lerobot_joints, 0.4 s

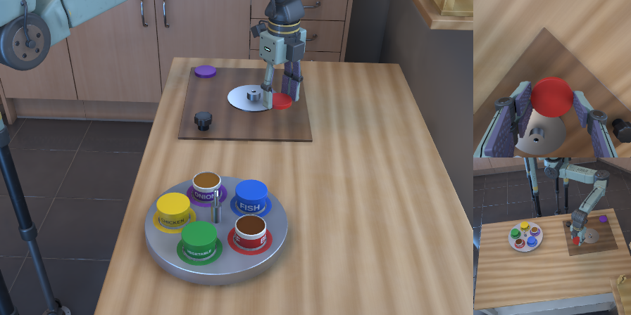R joints -45 98 84 96 -98 -95 7, 750 -33 80, 0 0 -100, -86 -51 0, 54. Torso joints 618. Camera 478 -1016 659, 15 79 -59, 98 -17 1
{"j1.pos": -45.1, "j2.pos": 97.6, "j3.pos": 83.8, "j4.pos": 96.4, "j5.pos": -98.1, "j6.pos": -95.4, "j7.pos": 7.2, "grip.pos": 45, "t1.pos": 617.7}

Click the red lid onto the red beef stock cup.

{"j1.pos": -36.1, "j2.pos": 99.1, "j3.pos": 82.9, "j4.pos": 100.4, "j5.pos": -100.4, "j6.pos": -95.2, "j7.pos": -5.9, "grip.pos": 36, "t1.pos": 618.2}
